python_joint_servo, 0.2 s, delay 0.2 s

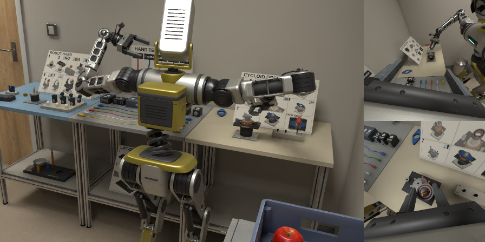R joints 20 107 -31 130 -77 31 -11, 390 -299 147, 51 40 -76, 62 -79 0, 41. L joints 33 67 18 104 -41 91 -59, 340 291 404, 19 -94 -28, -90 -6 -43, 110. Torso joints 361. Base. Camera -1311 -551 704, 88 33 -35, 36 -93 3
right.servo_j([0.343, 1.873, -0.544, 2.275, -1.339, 0.547, -0.193])
right.gripper.move(0.041)
left.servo_j([0.573, 1.166, 0.312, 1.814, -0.710, 1.586, -1.037])
left.gripper.move(0.110)
torso.move(0.361)
base.move(0.000, 0.000, 0.000)

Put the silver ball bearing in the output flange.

right.servo_j([0.241, 1.577, -0.318, 2.226, -1.486, 0.802, -0.199])
right.gripper.move(0.031)
left.servo_j([0.572, 1.166, 0.313, 1.814, -0.710, 1.586, -1.037])
